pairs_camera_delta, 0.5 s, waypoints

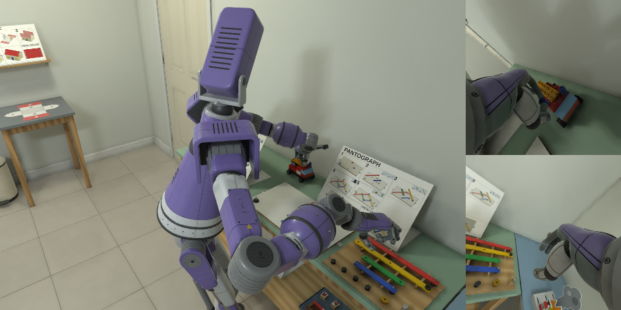R 428 253 957, 41 82 40, 90 -42 -8, 42, tips 15 18 124, 24 75 125, 6 76 125, -10 40 66. L 363 46 1738, 1 84 54, 13 53 -84, 4, tips 18 -33 106, 18 -58 108, 7 -45 63, -10 -43 56. Base. Camera 981, -1 -87 -48

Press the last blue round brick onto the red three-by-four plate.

R: position x=+0 y=+0 z=+0 rotation rx=+0.0 ry=+0.0 rz=+0.0 grip=-1 thumb thumb_x=+0 thumb_y=+0 thumb_z=+0 index index_x=+0 index_y=+0 index_z=+0 ring ring_x=+0 ring_y=+0 ring_z=+0 | L: position x=+7 y=+2 z=+1 rotation rx=-1.4 ry=-1.9 rz=-0.8 grip=-4 thumb thumb_x=+0 thumb_y=-4 thumb_z=-2 index index_x=+1 index_y=+7 index_z=-3 middle middle_x=+0 middle_y=+1 middle_z=+1 ring ring_x=+0 ring_y=+1 ring_z=+1 | base forward=+0 left=+0 turn_left=+0.0
